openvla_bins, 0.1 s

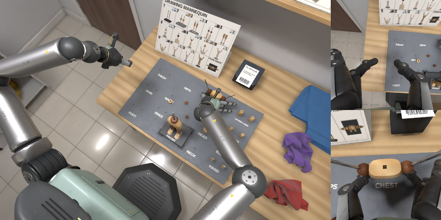R 264 -65 1067, 44 -34 83, 84 49 -24, 67, tips 0 -43 145, 23 102 129, 0 42 147, -23 100 131. L -187 -233 927, 35 -12 93, 82 51 -25, 36, tips 0 28 145, 23 -100 131, 0 -26 147, -23 -102 129. Base. Camera 1049, -9 -32 -94

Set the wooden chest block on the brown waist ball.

128 128 128 128 128 128 112 128 130 128 128 128 128 128 125 128 128 128 128 128 128 128 128 128 128 73 128 128 128 128 128 128 128 128 128 128 128 128 128 128 128
